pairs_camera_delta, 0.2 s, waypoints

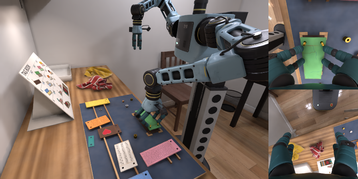R 16 -305 980, -2 90 43, 8 43 -90, 112, tips 19 -66 131, 19 66 131, -19 66 131, -19 -66 131. L 74 152 633, -2 90 44, -91 16 -38, 42, tips 19 29 113, 19 -29 114, -19 -29 114, -19 29 113. Base. Camera 440, 2 -90 -43

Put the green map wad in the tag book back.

R: position x=+0 y=+0 z=+0 rotation rx=+0.0 ry=+0.0 rz=+0.0 | L: position x=+0 y=+14 z=+7 rotation rx=-0.5 ry=+0.0 rz=+0.1 grip=-15 thumb thumb_x=+0 thumb_y=-14 thumb_z=-6 index index_x=+0 index_y=+21 index_z=-12 middle middle_x=+0 middle_y=+21 middle_z=-10 ring ring_x=+0 ring_y=-20 ring_z=-10 | base forward=+0 left=+0 turn_left=+0.0
